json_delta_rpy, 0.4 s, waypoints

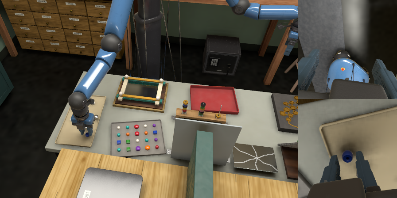R 393 -675 37, 0 0 -100, -65 -76 0, 30. L 546 528 170, 0 0 -100, 57 -82 0, 94. Base. Camera 1187 -816 1078, -58 36 -73, 53 85 0

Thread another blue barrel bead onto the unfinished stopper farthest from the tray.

{"right": {"position": {"x": 1.0, "y": -0.1, "z": -17.6}, "rotation": {"roll": -0.1, "pitch": 0.0, "yaw": 0.0}}, "left": {"position": {"x": 0.0, "y": 0.1, "z": -0.1}, "rotation": {"roll": 0.1, "pitch": 0.0, "yaw": 0.0}}, "base": {"forward": 0.0, "left": 0.1, "turn_left": 0.0}}
